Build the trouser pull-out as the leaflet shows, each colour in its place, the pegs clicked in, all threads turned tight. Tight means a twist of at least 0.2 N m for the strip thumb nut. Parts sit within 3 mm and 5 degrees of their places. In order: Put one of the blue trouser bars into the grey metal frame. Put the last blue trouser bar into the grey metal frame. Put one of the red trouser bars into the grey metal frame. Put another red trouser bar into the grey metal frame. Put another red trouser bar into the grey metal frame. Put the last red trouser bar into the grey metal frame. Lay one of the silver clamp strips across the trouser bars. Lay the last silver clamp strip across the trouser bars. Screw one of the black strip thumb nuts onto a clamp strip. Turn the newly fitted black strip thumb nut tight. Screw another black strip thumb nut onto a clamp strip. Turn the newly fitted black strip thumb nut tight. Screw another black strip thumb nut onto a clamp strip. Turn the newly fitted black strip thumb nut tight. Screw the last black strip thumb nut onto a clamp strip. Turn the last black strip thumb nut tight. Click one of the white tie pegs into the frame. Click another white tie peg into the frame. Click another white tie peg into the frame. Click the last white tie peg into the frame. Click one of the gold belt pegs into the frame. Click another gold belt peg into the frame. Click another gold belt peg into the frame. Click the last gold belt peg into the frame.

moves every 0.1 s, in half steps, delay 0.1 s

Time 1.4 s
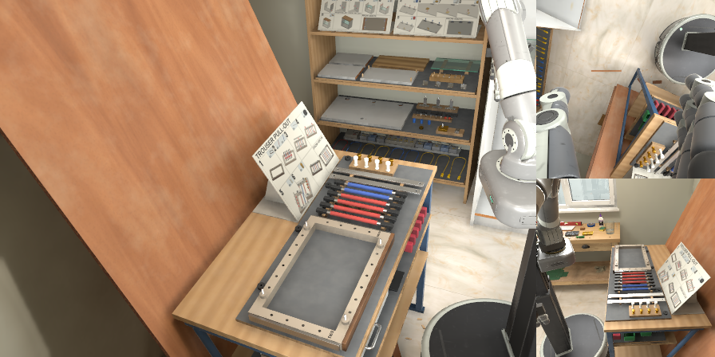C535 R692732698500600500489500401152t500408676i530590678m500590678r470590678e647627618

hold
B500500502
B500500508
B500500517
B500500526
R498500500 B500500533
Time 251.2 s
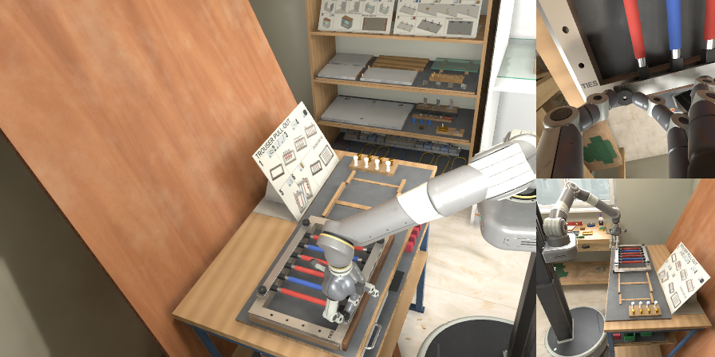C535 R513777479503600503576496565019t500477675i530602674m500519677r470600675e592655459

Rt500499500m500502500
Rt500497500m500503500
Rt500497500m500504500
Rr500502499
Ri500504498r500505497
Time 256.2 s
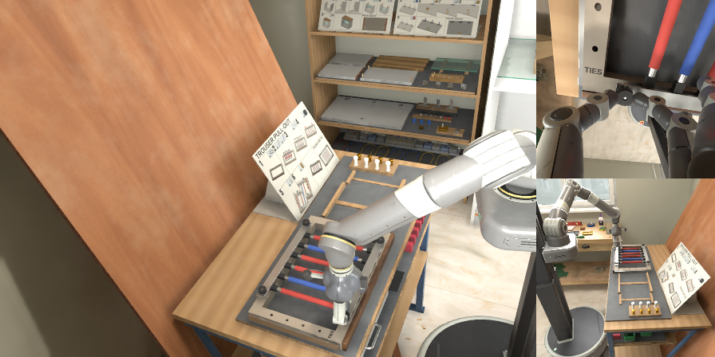C535 R513777479502600503553496584020t500477675i530604672m500520677r470594676e591653461

R504498502502588500500t500505498i500497502m500494498
R502498502500540500500t500501500i500501499m500501500e506520485
R502498502t500499500i500503498m500502500
R502498500500500500500t500498500m500503500
Rt500497500m500503500
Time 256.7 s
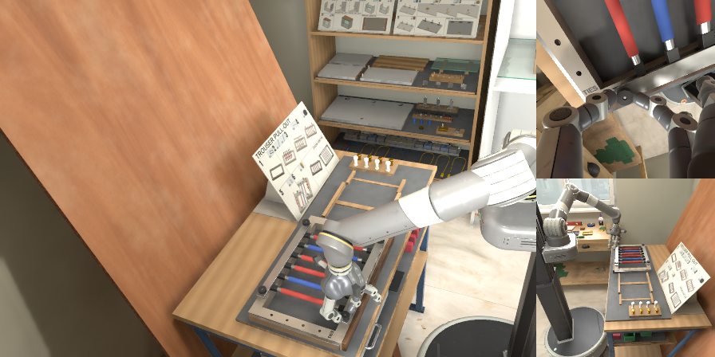C535 R513777479503600502582496557023t500475676i530603673m500521677r470594676e593658456

hold
hold
R500498500500454500500i500508495m500502500r500511494
R500494502500408500500t500499500i500514490r500520489
R500492502500392500500i500516489r500520488
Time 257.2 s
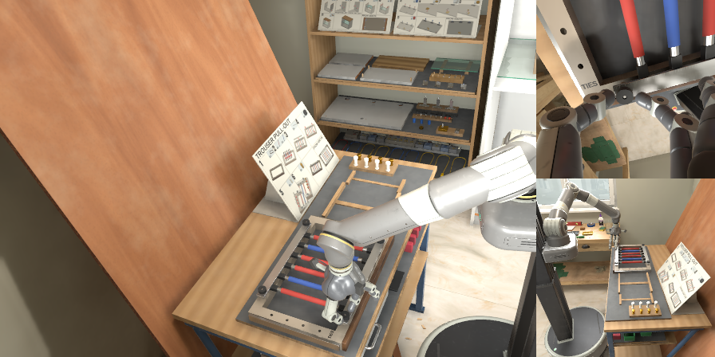C535 R513777479503600503566496575029t500473676i530607670m500525678r470600674e593656458

R502494502500392500500t500499500i500513491m500501501r500515490
R502498500500392500500i500508494r500512491
R500500500500394500500i500504497m500501500
R498500500500394500500i500502498r500506495
R500500500500392500500
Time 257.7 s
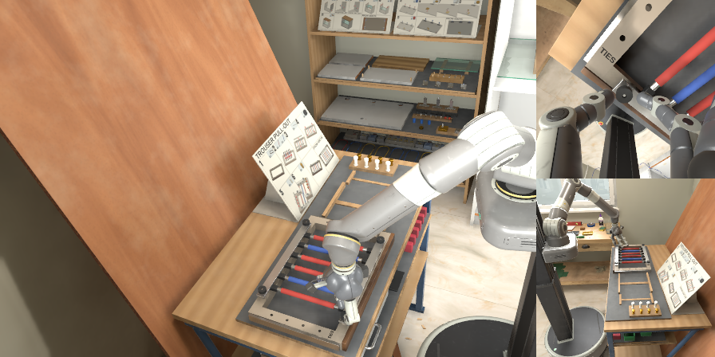C535 R513776480498600504458496591031t500472676i530623658m500526678r470623658e588642472

R502500500500394500500e483472544
R500500500500394500500
R500502500500394500500
R500504502500394498500
R500506502500394498500
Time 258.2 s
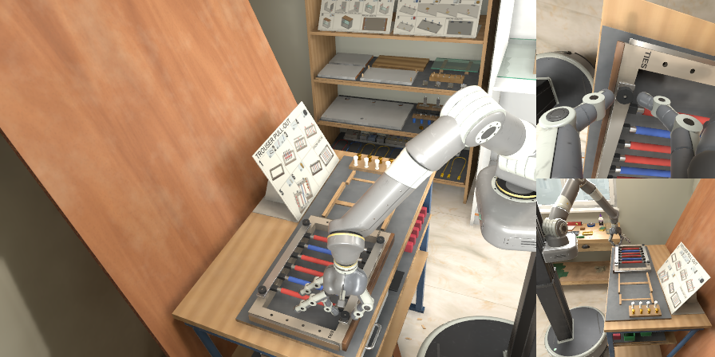C535 R513777479495600501402495519032t500472676i530625657m500526678r470625657e584636482

R500506500500400500500t500505500m500496500
R502506500498440500500m500490500
R500502500498482500500t500505500
Rt500505500m500499500
Rt500510497i500497502m500487495r500497503
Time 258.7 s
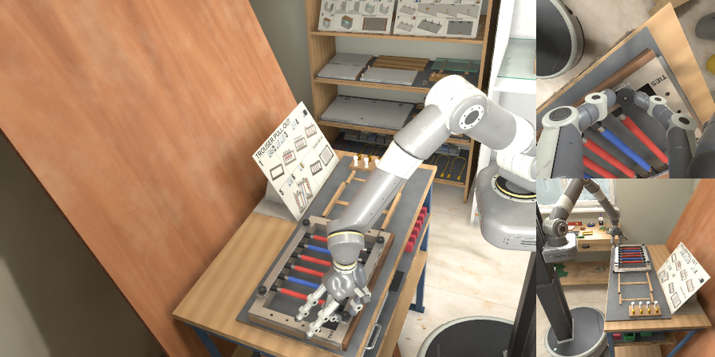C535 R513778479496600498408496462024t500474677i530625657m500521679r470625657e579634493

Rt500520492i500493506m500473487r500493506
R500502502t500527487i500493506m500462479r500493506
R500500502500506500500i500492506m500463480r500492506
R500500504502542500500t500527488i500492506m500462481r500492506
R500498504502580502500i500492506r500492506e521510452
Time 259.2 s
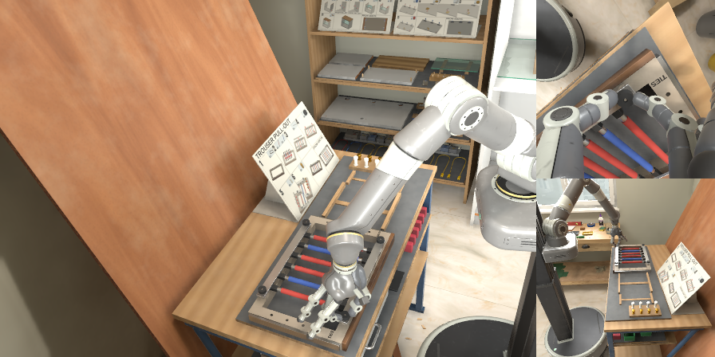C535 R513778479497600498405496469019t500478675i530615664m500520677r470616664e579634493

R502498502500594502500t500525489i500492505r500492505
R500498500500598500500i500492505r500492505
R500498500500598500500i500492505r500492505
R500498502502598500500i500492505r500492505
R500498502502598500500i500493504r500493504e522528446
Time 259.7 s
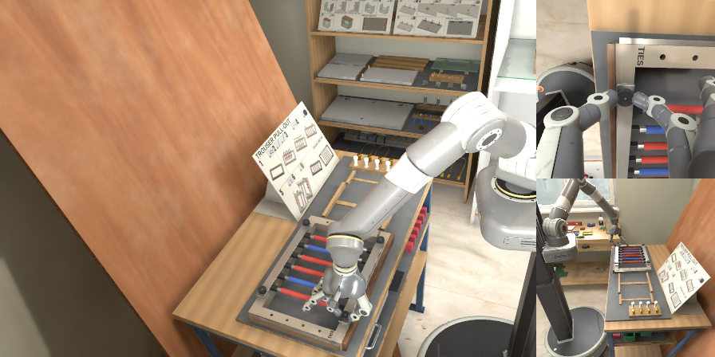C535 R513778479497600503423496564017t500478675i530603673m500519677r470603673e585639477

R500498502500598500500
R500498502500598502500
R500498502500592502500
R500498502500556500500
Ri500499500r500498500
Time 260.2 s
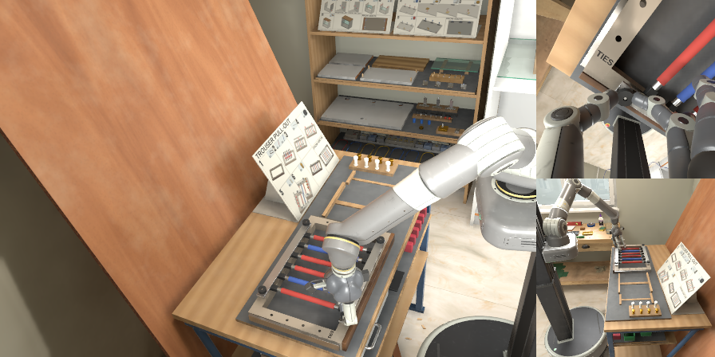C535 R513778479499600504491496600017t500478675i530598675m500519677r470599675e589646467

R500498502500502500500
Ri500499500r500498501
R500498502500504500500i500497501r500498501
R500498502500520500500
R500498502500534500500
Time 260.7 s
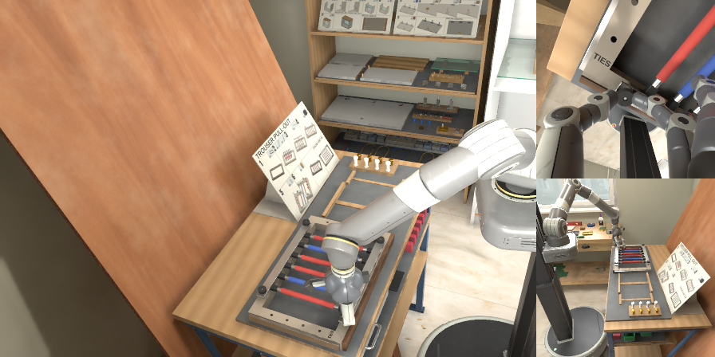C535 R513778479500600504497496600017t500478675i530596676m500519677r470596676e589647466

R500498502500526500500
hold
hold
R500498502500518500500e507512487
R500498502500534500500
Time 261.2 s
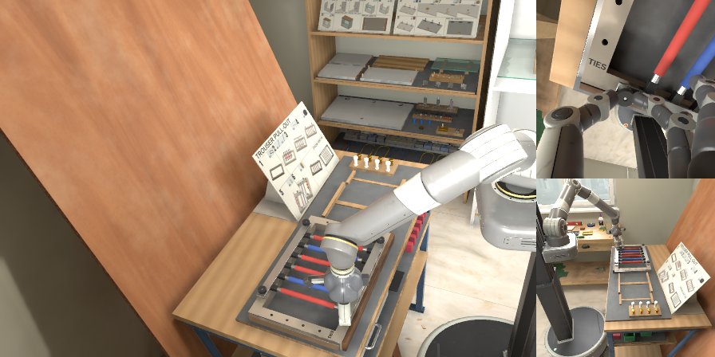C535 R513778479501600504513496599017t500478675i530595676m500518677r470595676e590648465

R500498502500526500500
hold
hold
R502498502502528500500
R502498502502550500500
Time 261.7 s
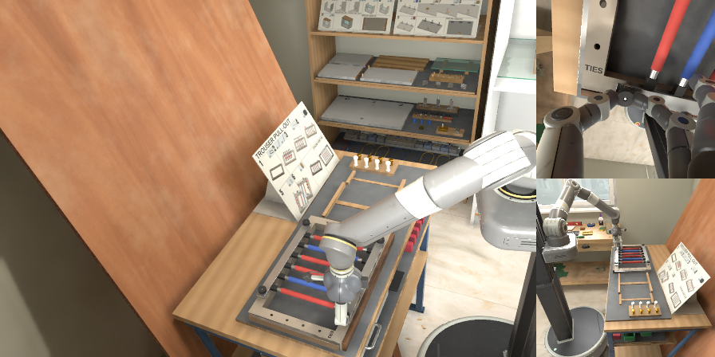C535 R513778479501600504530496595017t500478675i530595676m500518677r470595676e591651462

R500498502500536500500
R500498502500514500500
hold
R502498502
Rt500519493m500472487
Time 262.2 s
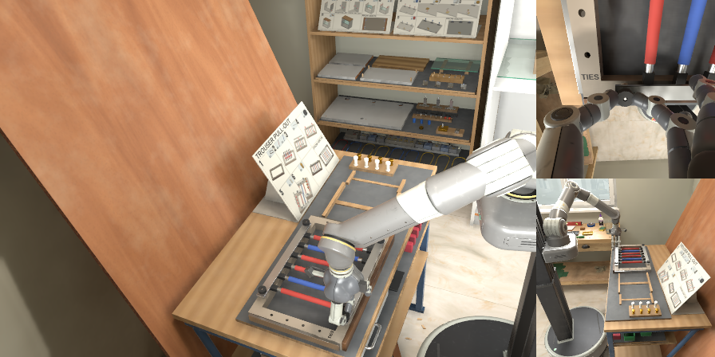C535 R513778479502600504550495587017t500478675i530595676m500519677r470595676e592654460

Rt500507498m500490497
R502496502t500499500m500501500
Rt500498500m500502500
Rt500497499m500503499
Rt500497499m500503499
Rm500503500
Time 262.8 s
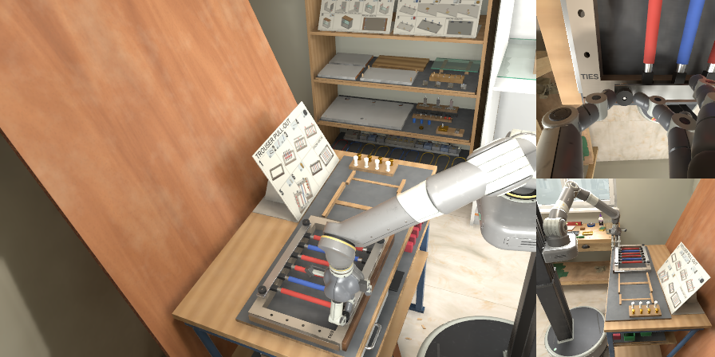C535 R513778480502600504550495587023t500475676i530595676m500521677r470595676e592653460

R500500500
Ri500509496m500502501r500509496
Rt500499501i500519490m500502501r500517491
R500500498i500519489m500502501r500520488
Ri500515490r500519487
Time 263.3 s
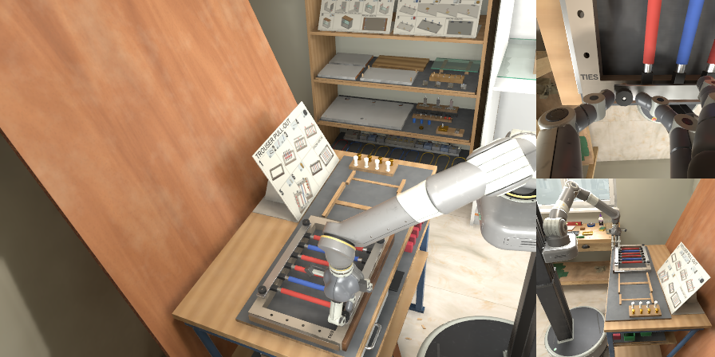C535 R513778480502600504550495586029t500472675i530608670m500525678r470606671e592654460

Ri500511491m500502500r500513490
Ri500510492r500508493
Ri500507494r500504497
R500486500t500502499m500496499
R502462500t500506498i500498501m500491497r500502498
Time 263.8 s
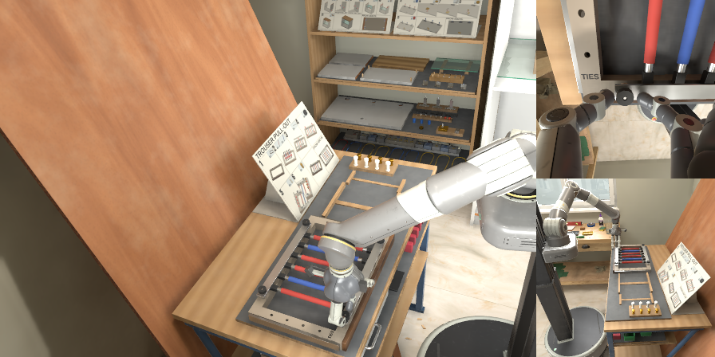C535 R513778479502600504550495586032t500472676i530624658m500526678r470621660e592654460

R505442509t500502499i500502498m500497499r500502498
R508432523500498500500t500506498i500501499m500493498r500497503
R515440548500496500500t500498501i500505496m500504502r500502498
R528460579500494498500i500505496
R539482603500492498500
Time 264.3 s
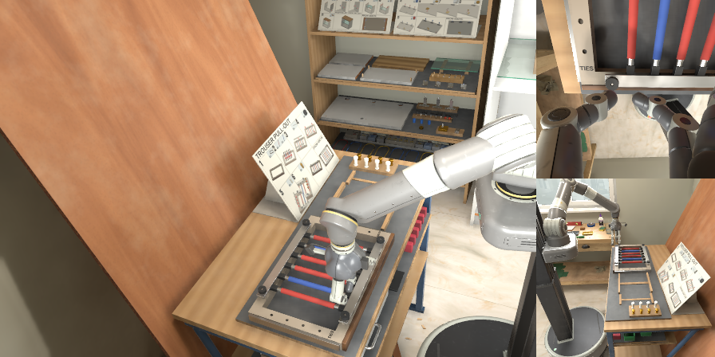C535 R516762487501600504548496588022t500475675i530621661m500521677r470622659e596643464

R542494615500490500500r500504496
R543498619500490500500
R543500621500490498500e485468549
R543500621502490498500
R543500619502490498500
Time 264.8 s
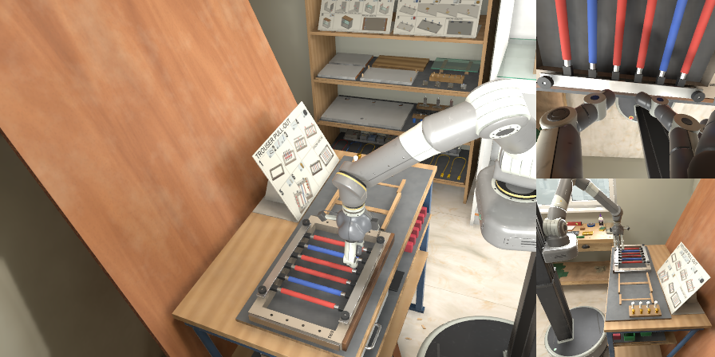C535 R528761523501600504538496592028t500473676i530625657m500524678r470621660e593629481

R545500620502490498500
R545500620502490500500
R545498620502490500500
R543498619500490500500
R543500619500490500500
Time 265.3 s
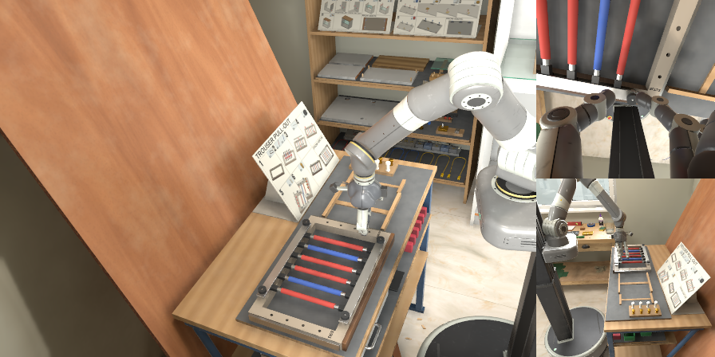C535 R540761553501600504530496595028t500473676i530625657m500524678r470621660e589623497

R543500621502492498500
R543500619502492498500
R543498619502490500500e480502574
R543498619502490500500
R545500620502490500500
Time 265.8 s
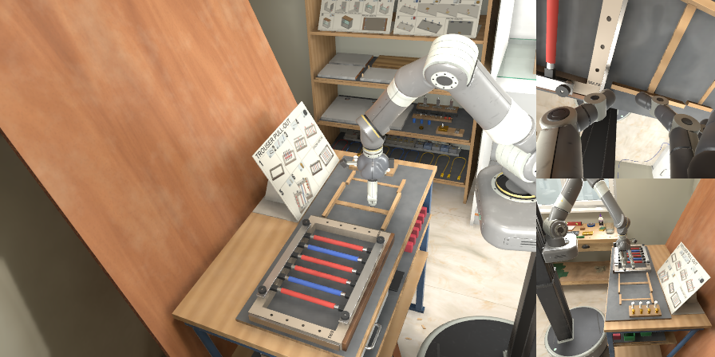C535 R552761586501600504520496598028t500473676i530625657m500524678r470621660e583621519

R545500620502490500500
R543498619502490500500
R543500619500490500500
R545500620500490500500
R545500620502490500500
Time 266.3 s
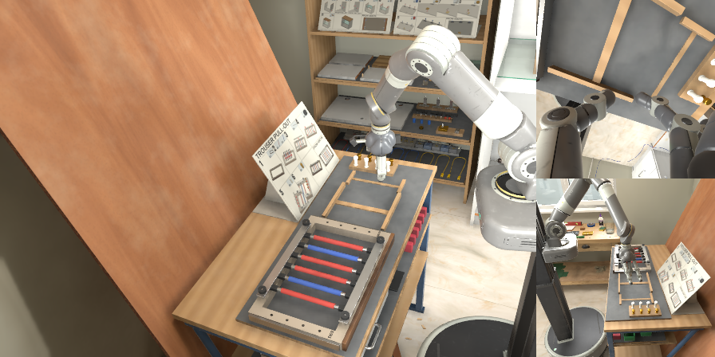C535 R565761623501600504509496600028t500473676i530625657m500524678r470621660e580625549

R543498619502490500500e499528580
R544498615502492500500e501532581
R540500613502492500500e507532579
R536512596502492500500e508534573
R528530572502494502500e505536561
